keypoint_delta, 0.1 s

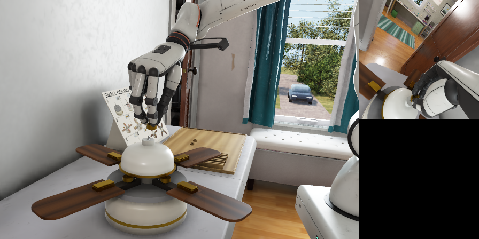R -56 175 762, -11 99 -5, -58 -11 -81, 6, tips 21 53 176, 34 77 177, 8 83 178, -15 61 79, -31 60 72. Base. Camera 432, 1 23 97, 100 -5 0

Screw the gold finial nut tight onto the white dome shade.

R500500501496499495502500504t501505499i499499500m500495498r500500500l501500500 B500500500
